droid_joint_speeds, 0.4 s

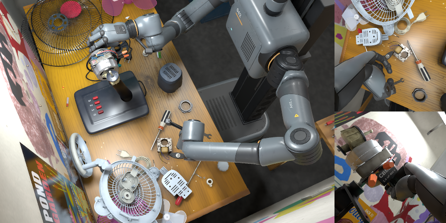R joints 33 12 -24 110 -27 -54 30, 678 -89 393, 84 -8 -54, 54 18 82, 0, tips 15 45 121, 24 50 124, 6 49 121, -14 43 56. L joints 101 91 -122 111 -70 58 -95, 429 226 132, -34 -62 -71, -38 -60 71, 4, tips 18 -32 108, 25 -61 109, 6 -44 75, -13 -40 67. Torso joints 595. Base. Camera 675 587 1384, -16 -35 -93, -94 33 4

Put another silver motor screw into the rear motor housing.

[0.00, 0.00, 0.00, 0.00, 0.00, 0.00, 0.00, 1.00, 0.000, 0.000, 0.000, 0.000, 0.000, 0.000, 0.000, 0.000, 0.000, 0.000, 0.000, 0.000, -0.01, 0.20, -0.02, 0.33, -1.36, 0.38, 0.99, 0.96, 0.000, 0.000, 0.000, 0.000, 0.000, 0.000, 0.000, 0.000, 0.000, 0.000, 0.000, 0.000, 0.000, 0.000, 0.000, 0.000]
